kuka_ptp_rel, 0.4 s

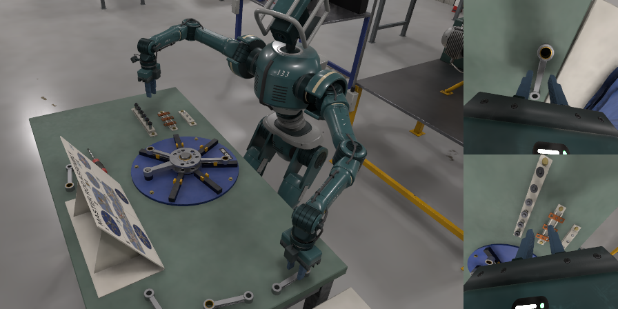R joints 125 78 -121 102 -82 92 84, 407 -430 142, 0 1 -100, -88 -47 0, 28. L joints 79 54 -76 42 82 -89 -18, 531 555 47, -1 1 -100, 9 100 1, 32. Torso joints 405. Base. Camera 1131 926 955, -53 -59 -60, -77 64 4

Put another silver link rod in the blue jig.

L: PTP_REL {A1 -2.34, A2 -0.29, A3 0.40, A4 -0.26, A5 0.18, A6 2.51, A7 0.01}
